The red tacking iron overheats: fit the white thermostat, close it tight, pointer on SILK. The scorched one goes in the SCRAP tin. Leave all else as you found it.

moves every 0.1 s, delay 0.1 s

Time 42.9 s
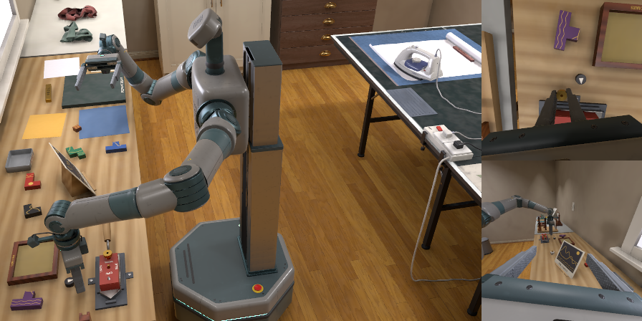C536 R364736693496523403401511506128e402792788 L390798502500600501466500594025e472707506

L499514500500526500500
L500509501500514500500
hold
L501502501
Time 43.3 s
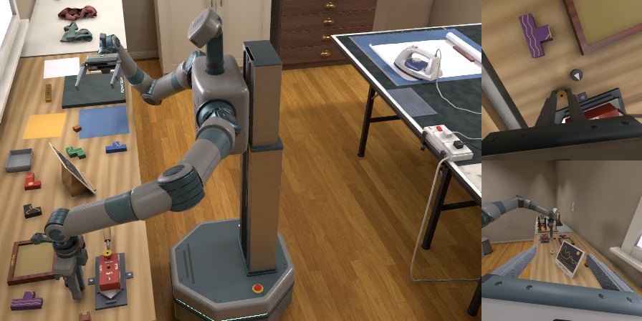C536 R364736693496523403401511506128e403791788 L389804502500600501503499600025e469707506

hold
hold
L501500501500500500514
hold
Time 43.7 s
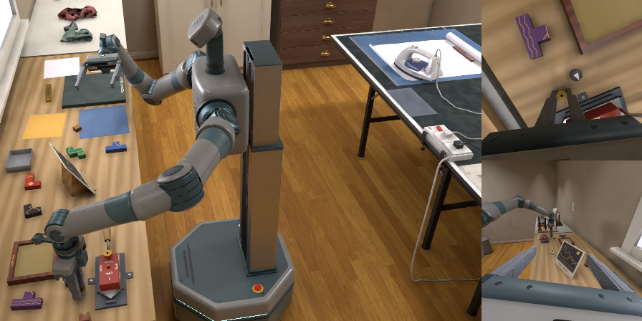C536 R364736693496523403401511506128e403791788 L389804502500600500505500600027e469707506

hold
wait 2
L501495500
L501492500
L501485500500502500500
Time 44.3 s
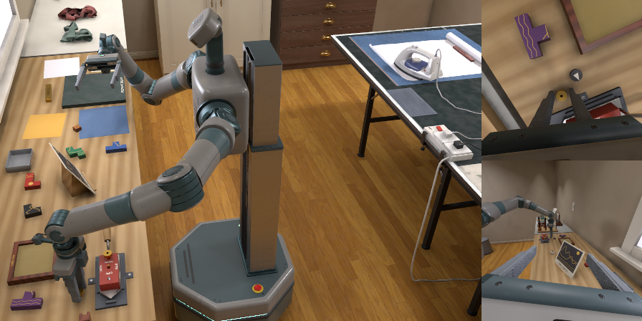C536 R364736693496523403401511506128e403791788 L389804502500600500505500600039e469707506

L502479501500508500500
L503471504500527500500
L504466506500547500500e510497499
L507465510500563500500
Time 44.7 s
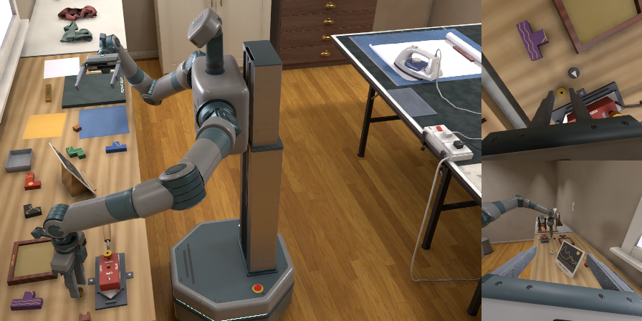C536 R364736693496523403401511506128e403791788 L389798502500600501516499599039e470705506

L509468513500570500500
L512472516500572500500
L513476518500573500500
L514479519500573500500e513505497
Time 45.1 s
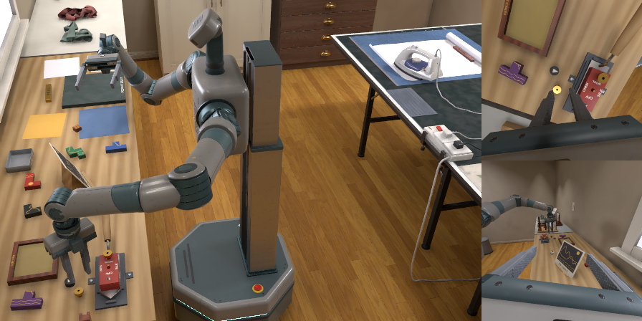C536 R364736693496523403401511506128e402792788 L391788506500600500580500560039e475705506

L515482521500573500500
L516485522500573500500
L517488523500573499500
L517490525500573499500
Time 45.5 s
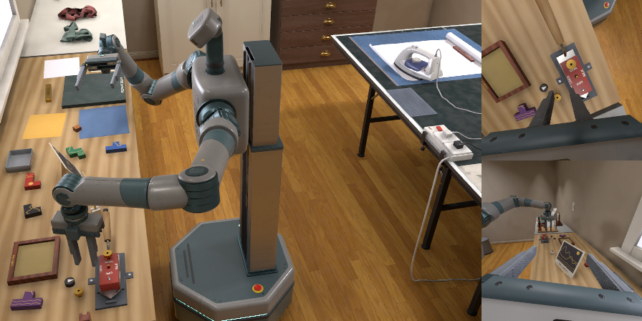C536 R364736693496523403401511506128e402791788 L396782512500600500598500480039e481707505

L519493526500573499500e509507498
L520498527500573500500e512511497
L520503527500571500500e511512497
L517509523500561500500e507510498
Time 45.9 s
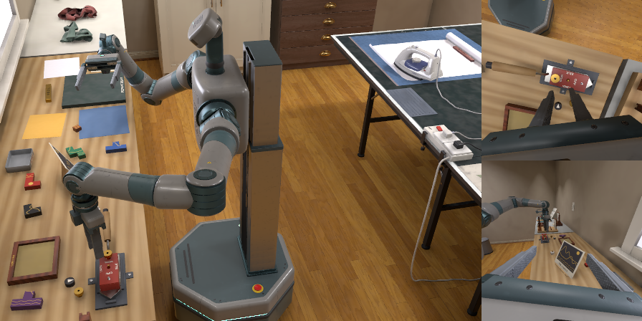C536 R364736693496523403401511506128e402792788 L401779521500600500549500413039e485709504

L512513517500548499500e504507498
L507511510501530499500
hold
L501501502500505500500
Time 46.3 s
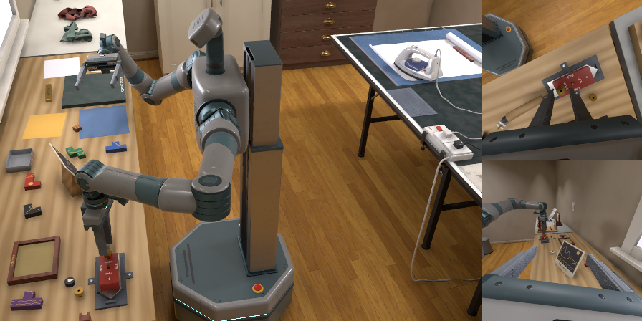C536 R364736693496523403401511506128e402791788 L406783527500600500490500400039e487712503

hold
hold
hold
L501505500
